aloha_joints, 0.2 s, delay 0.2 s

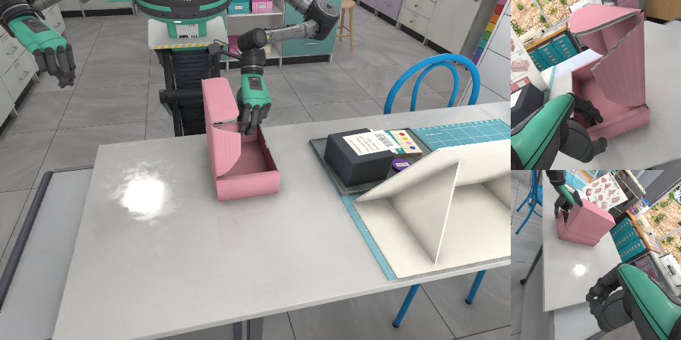R joints 46 62 -16 107 86 -80 -25, 517 -287 951, 7 -3 -100, 62 78 2, 0, tips 15 41 118, 24 49 125, 4 47 123, -10 44 54, -22 43 50. L joints 61 48 -63 113 35 -70 73, 545 111 803, 2 -23 -97, -99 -12 1, 24, tips 15 -27 124, 24 -66 126, 7 -67 126, -10 -41 63, -22 -39 56. Torso joints 190. Base. Camera 1272 -10 1284, -74 16 -65, 20 98 2
[1.057, 0.834, -1.103, 1.971, 0.604, -1.215, 1.272, 0.25, 0.015, -0.027, 0.124, 0.024, -0.066, 0.126, 0.007, -0.067, 0.126, -0.010, -0.041, 0.063, -0.022, -0.039, 0.056, 0.809, 1.089, -0.279, 1.876, 1.504, -1.404, -0.434, 0.00, 0.015, 0.041, 0.118, 0.024, 0.049, 0.125, 0.004, 0.047, 0.123, -0.010, 0.044, 0.054, -0.022, 0.043, 0.050, 0.190, 0.000, 0.000, 0.000]

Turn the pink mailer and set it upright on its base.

[1.066, 0.842, -1.090, 1.979, 0.636, -1.221, 1.256, 0.26, 0.015, -0.027, 0.124, 0.024, -0.066, 0.126, 0.006, -0.066, 0.125, -0.010, -0.041, 0.066, -0.022, -0.039, 0.059, 0.809, 1.089, -0.279, 1.876, 1.504, -1.404, -0.433, 0.00, 0.017, 0.064, 0.107, 0.020, 0.036, 0.118, 0.004, 0.035, 0.115, -0.010, 0.042, 0.058, -0.021, 0.041, 0.053, 0.190, 0.000, 0.000, 0.000]
